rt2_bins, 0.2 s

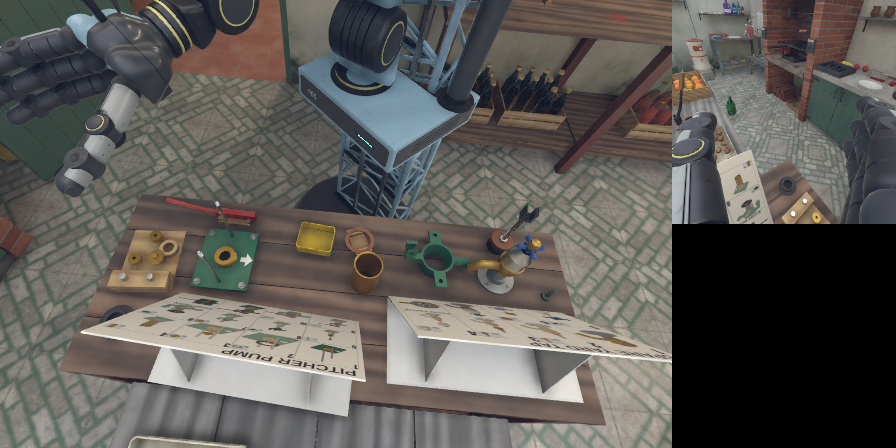R 679 105 497, 96 16 -21, 17 -99 0, 152, tips 0 -92 176, 30 90 178, 0 90 178, -30 90 178. Base. Camera 604 526 780, -35 -37 -86, -78 63 5

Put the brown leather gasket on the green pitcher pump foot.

0 128 128 128 128 128 128 0 128 128 128 128 128 128 128 128 128 128 128 128 128 128 128
